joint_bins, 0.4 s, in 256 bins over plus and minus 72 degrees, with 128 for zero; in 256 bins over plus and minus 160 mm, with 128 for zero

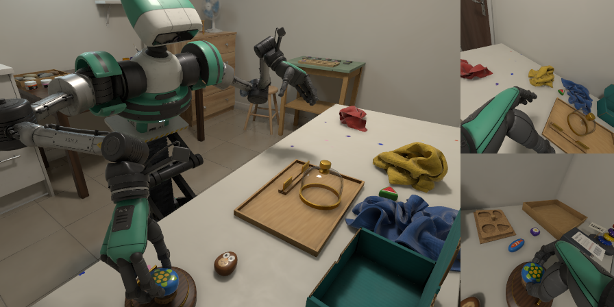R joints 103 63 -83 88 52 -69 90, 694 -399 71, 27 19 -94, 60 -80 1, 38, tips 15 18 125, 24 70 125, 6 71 125, -10 42 56, -22 42 51. L joints 39 57 7 139 51 -95 109, 521 256 207, 52 -57 -64, -62 -76 18, 96, tips 15 12 123, 21 -106 124, 4 -106 125, -13 -107 122, -28 -104 102. Torso joints 112. Base. Camera 1000 -544 469, -62 63 -46, 71 70 0

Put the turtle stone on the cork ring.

126 128 128 129 126 130 130 61 128 128 128 128 128 128 128 128 128 128 128 128 128 128 128 128 128 128 128 128 128 128 255 128 128 128 128 128 128 128 128 128 128 128 128 128 128 128 128 128 128 128
